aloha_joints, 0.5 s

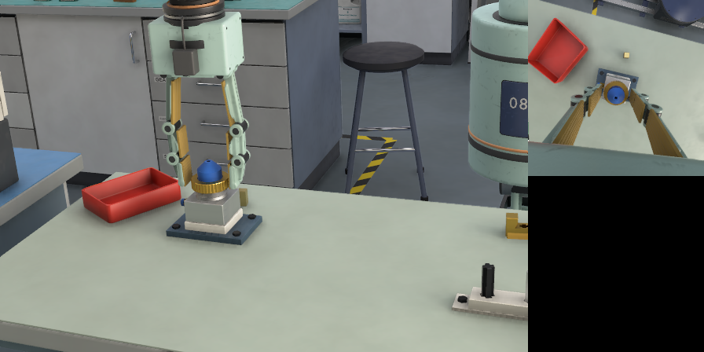R joints 29 48 91 0 41 145, 773 -418 102, 0 0 -100, -10 100 0, 71. Torso joints 156. Camera 1909 165 608, -85 -37 -38, -37 93 -6
[0.514, 0.837, 1.596, 0.003, 0.708, 2.530, 0.40, 0.156]

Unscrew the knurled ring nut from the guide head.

[0.514, 0.837, 1.597, 0.004, 0.707, 2.916, 0.40, 0.156]
